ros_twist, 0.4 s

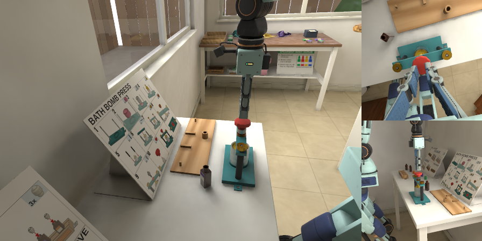R 355 -183 215, 0 0 -100, 0 -100 0, 18. Base. Camera 387 431 533, 22 -83 -50, -97 -23 -5

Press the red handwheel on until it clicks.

twist: {linear: {x: -0.029, y: 0.017, z: 0.103}, angular: {x: 0.00, y: -0.01, z: 0.00}}
gripper: {position: 0.072}
cmd_vel: {linear: {x: 0.000, y: 0.000}, angular: {z: 0.000}}
